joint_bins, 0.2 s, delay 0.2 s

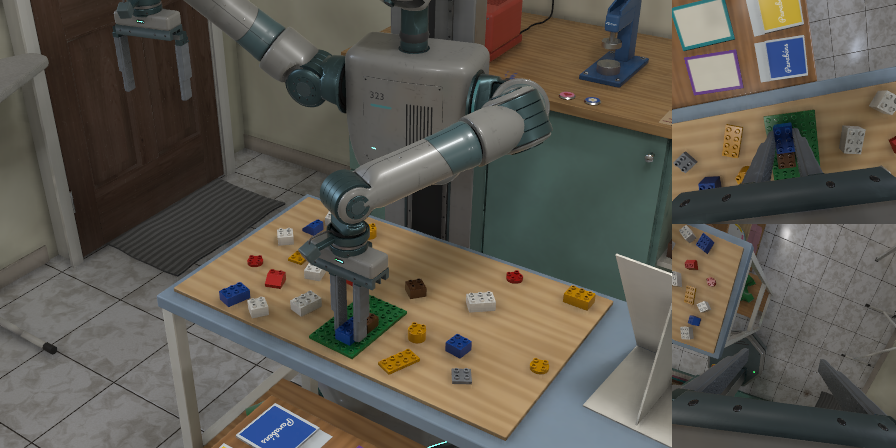R joints -5 126 31 105 -48 100 -149, 421 -432 270, 0 0 -100, 0 -100 0, 128. L joints 114 16 -120 66 -59 79 26, 738 133 36, 0 0 -100, -25 -97 0, 30. Torso joints 531. Base. Camera 1887 647 1009, -78 -36 -52, -41 91 -3

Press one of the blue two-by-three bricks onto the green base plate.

128 128 128 128 128 128 128 255 129 127 125 128 130 126 128 37 128 128 128 128
